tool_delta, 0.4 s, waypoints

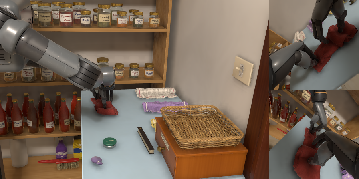R -129 595 1338, 1 100 5, -7 -5 100, 49, tips 17 14 124, 27 80 125, 6 80 125, -16 80 121. L -181 610 1449, 4 100 -1, -100 4 -8, 0, tips 16 -44 123, 24 -50 125, 6 -47 125, -13 -47 121. Base. Camera 630, 1 36 93, 100 -4 0

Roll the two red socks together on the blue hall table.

R500500493500500500501t500499500i500500500m500500500r500500500 L499501502500500500501t506471485i498519491m500510494r500499500 B500500500
